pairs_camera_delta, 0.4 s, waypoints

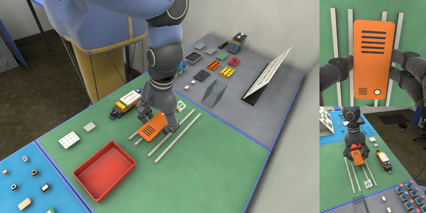R -13 58 567, -10 64 76, -75 -54 37, 47, tips 0 -37 176, 15 33 178, -15 33 178. Camera 1325, 8 -66 -75

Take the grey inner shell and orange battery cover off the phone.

position x=+34 y=+58 z=-11 rotation rx=-0.7 ry=+1.0 rz=+0.1 grip=-15 thumb thumb_x=+0 thumb_y=+29 thumb_z=-10 index index_x=+0 index_y=-25 index_z=-8 middle middle_x=+0 middle_y=-25 middle_z=-8
